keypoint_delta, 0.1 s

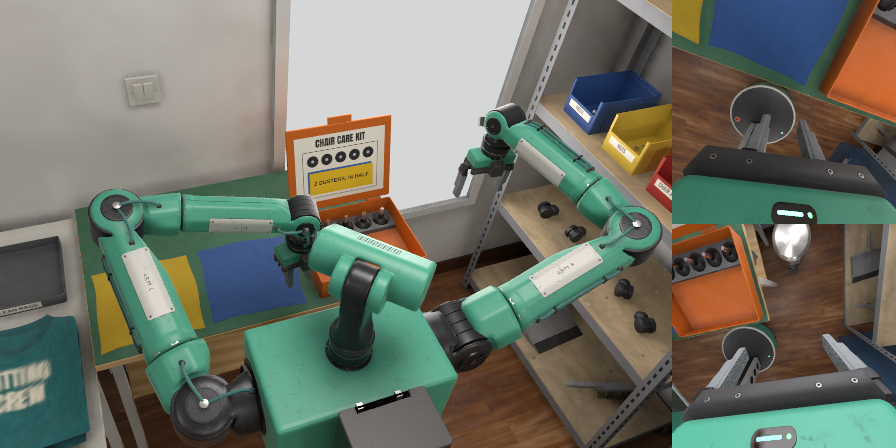R 447 991 1126, -5 100 0, 94 5 33, 110. L 9 1115 906, 1 100 0, 86 -1 51, 40. Base. Camera 2137, 6 71 70, 100 -9 0

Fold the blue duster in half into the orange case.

R518513496490494499490504497 L500500500 B500500500
